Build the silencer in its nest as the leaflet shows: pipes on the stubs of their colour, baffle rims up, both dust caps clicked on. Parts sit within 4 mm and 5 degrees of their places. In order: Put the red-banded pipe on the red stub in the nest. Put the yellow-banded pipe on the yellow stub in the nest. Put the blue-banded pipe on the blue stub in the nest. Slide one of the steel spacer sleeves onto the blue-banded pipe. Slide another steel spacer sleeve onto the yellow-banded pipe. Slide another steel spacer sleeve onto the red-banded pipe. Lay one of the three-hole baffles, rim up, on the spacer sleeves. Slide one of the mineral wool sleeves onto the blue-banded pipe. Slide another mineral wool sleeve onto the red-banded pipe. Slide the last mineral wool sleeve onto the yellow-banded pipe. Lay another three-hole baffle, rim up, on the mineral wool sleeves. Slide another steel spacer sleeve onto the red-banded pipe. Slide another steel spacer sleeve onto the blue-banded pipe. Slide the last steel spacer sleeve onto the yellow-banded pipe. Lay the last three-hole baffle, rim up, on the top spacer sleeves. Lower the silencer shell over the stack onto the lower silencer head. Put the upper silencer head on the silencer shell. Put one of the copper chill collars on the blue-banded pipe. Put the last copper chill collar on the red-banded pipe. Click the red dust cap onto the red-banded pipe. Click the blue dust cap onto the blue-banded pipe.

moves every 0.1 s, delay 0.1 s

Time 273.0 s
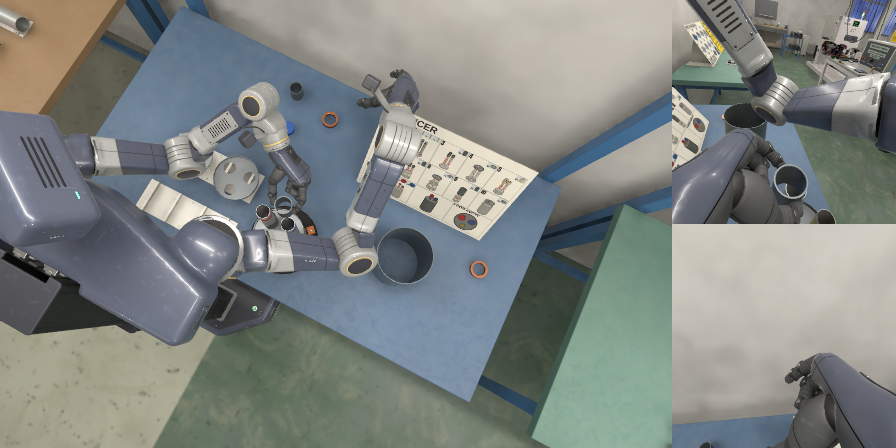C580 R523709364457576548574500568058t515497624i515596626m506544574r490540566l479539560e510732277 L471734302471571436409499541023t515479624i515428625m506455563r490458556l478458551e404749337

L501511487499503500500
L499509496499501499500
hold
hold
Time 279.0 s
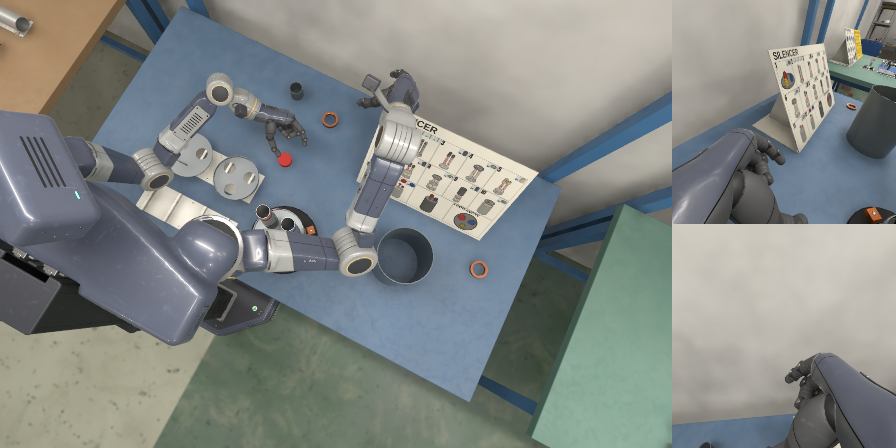C580 R523709364456576548574500568058t515497624i515596626m506544574r490540566l479539560e510732277 L469773356530571436410500457042t515492625i515415626m506456574r490459566l479461560e374771336

L490510530501482500500
L490511530500482500500
L491510529500482500500
L491510528500482500500
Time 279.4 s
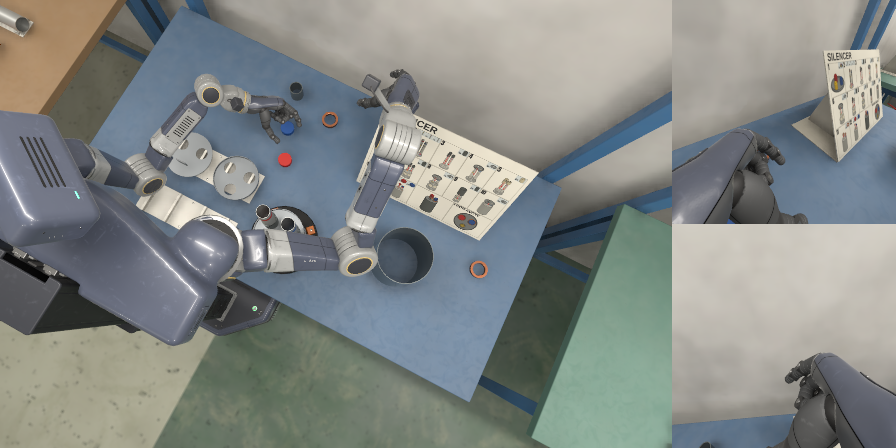C580 R523709364456576548574500568058t515497624i515596626m506544574r490540566l479539560e510732277 L465778370546571447425500434042t515492625i515415626m506456574r490459566l479461560e368773333

L491510528500482500500
L491510529500482500500
L491511529500482500500
L491510528501482499500
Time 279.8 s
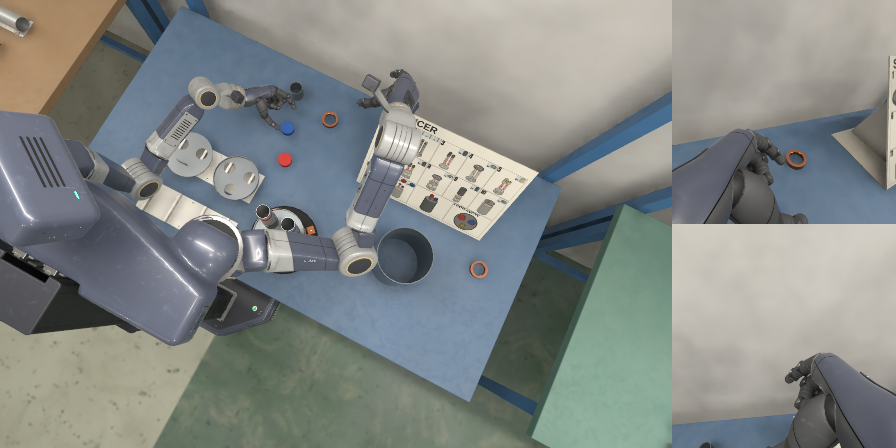C580 R523709364456576548574500568058t515497624i515596626m506544574r490540566l479539560e510732277 L462783384559571461446499416042t515492625i515415626m506456574r490459566l479461560e365774331

L491510528501482499500
L491511528500482500500
L492510528500482500500
L492510529501482500500
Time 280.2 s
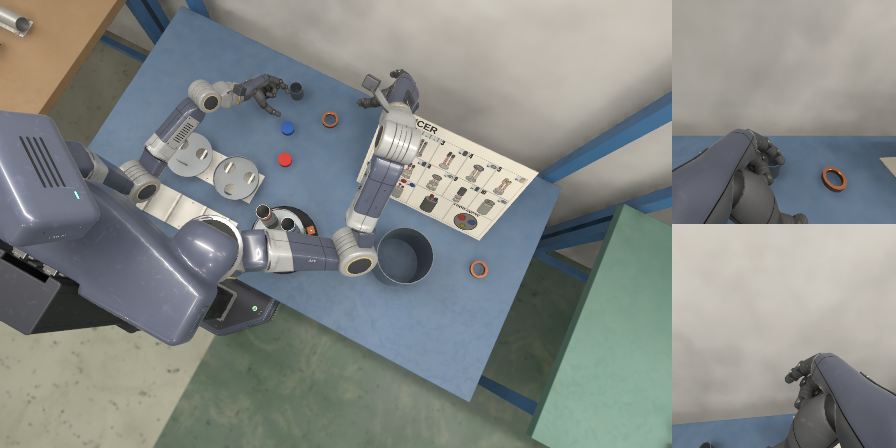C580 R523709364457576548574500568058t515497624i515596626m506544574r490540566l479539560e510732277 L459788397567571479471500404042t515492625i515415626m506456574r490459566l479461560e363775329

L492510528501482500500
L492509526500483500500
L493507522500486500500
L495506516500490500500
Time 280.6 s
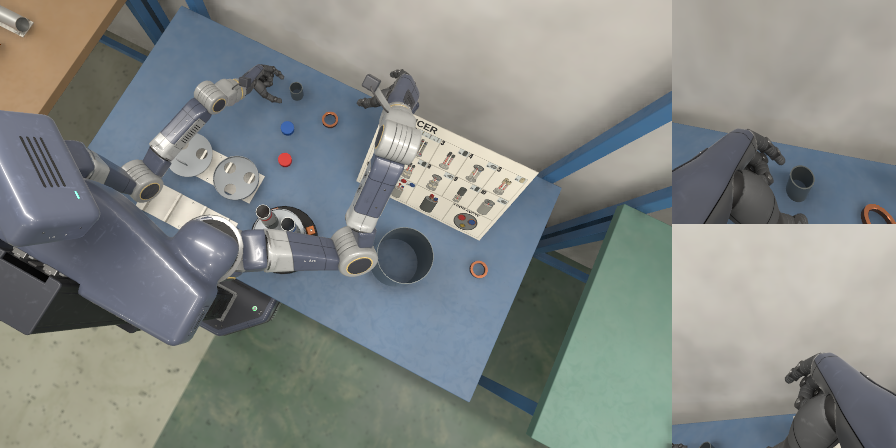C580 R523709364457576548574500568058t515497624i515596626m506544574r490540566l479539560e510732277 L456792410571571498497500400042t515492625i515415626m506456574r490459566l479461560e365774329

L497503509500493500500
L498501504
hold
hold
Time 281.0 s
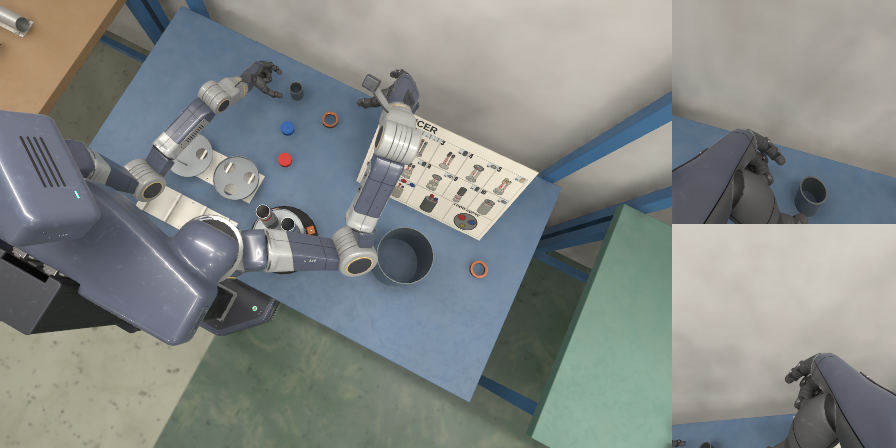C580 R523709364456576548574500568058t515497624i515596626m506544574r490540566l479539560e510732277 L456794414570571503505500400042t515492625i515415626m506456574r490459566l479461560e368774330

hold
L507508500
L516517500
L520520500
L519519501
